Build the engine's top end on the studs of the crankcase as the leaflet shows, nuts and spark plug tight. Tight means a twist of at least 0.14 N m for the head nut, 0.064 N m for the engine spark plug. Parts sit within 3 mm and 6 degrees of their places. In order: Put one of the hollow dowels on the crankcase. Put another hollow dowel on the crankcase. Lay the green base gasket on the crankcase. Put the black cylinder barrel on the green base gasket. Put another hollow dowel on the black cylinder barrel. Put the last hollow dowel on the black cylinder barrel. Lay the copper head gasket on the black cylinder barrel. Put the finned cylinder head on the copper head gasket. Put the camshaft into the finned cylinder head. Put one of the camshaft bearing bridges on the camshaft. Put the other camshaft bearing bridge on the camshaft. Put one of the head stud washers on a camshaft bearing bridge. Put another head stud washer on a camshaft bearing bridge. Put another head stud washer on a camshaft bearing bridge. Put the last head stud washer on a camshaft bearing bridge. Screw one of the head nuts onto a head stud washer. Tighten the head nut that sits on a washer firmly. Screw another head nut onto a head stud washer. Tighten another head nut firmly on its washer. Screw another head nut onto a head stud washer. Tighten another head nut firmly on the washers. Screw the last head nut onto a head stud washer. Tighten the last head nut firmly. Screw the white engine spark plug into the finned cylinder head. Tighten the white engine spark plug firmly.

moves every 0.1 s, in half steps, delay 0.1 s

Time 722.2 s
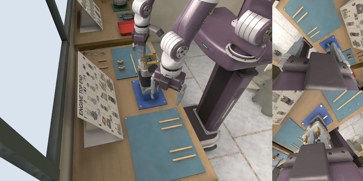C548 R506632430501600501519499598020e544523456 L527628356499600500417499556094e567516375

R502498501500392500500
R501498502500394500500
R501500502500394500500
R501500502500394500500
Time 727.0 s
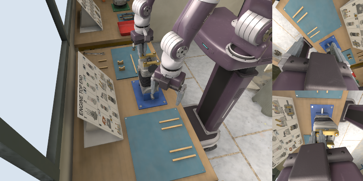C548 R506632430501600501595499531012e544523456 L527628356499600500417499556094e567516375

R501498502499600502510
R501498502500562500508
hold
hold
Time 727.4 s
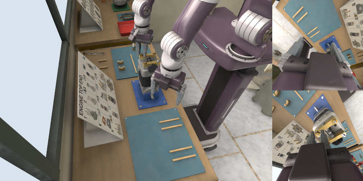C548 R506632430501600501594500466021e544523456 L527628356499600500417499556094e567516375

R504500501
hold
hold
hold
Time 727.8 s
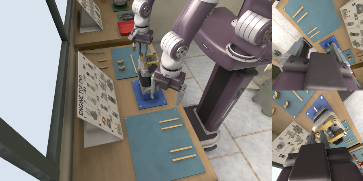C548 R506632430501600501594500465020e544523455 L527628356499600500417499556094e567516375

hold
R501498502499456502500
R501498502499412502500
R501498502500394500500
R502498501500392500500
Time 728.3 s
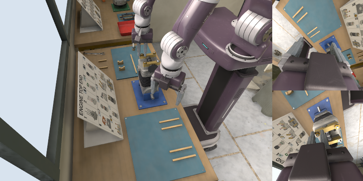C548 R506632430500600501600500506020e544523456 L527628356499600500417499556094e567516375

R502498501500392500500
R501498502500394500500
R501498502500394500500
R501498502500394500500
